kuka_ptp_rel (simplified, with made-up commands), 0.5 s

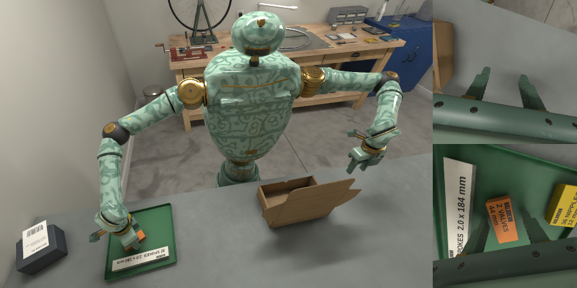R joints 53 73 -66 80 106 -87 -90, 422 -533 24, -1 -1 -100, -85 -52 1, 58. L joints 80 85 -83 127 114 -103 78, 341 386 142, 1 4 -100, -6 100 4, 51. Torso joints 374. Base. Camera 751 -244 824, -69 9 -72, 16 99 -3

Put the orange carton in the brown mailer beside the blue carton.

R: PTP_REL {A1 0.06, A2 -0.15, A3 0.00, A4 -0.27, A5 0.09, A6 -0.14, A7 -0.12}
R: GRIP(31.7)
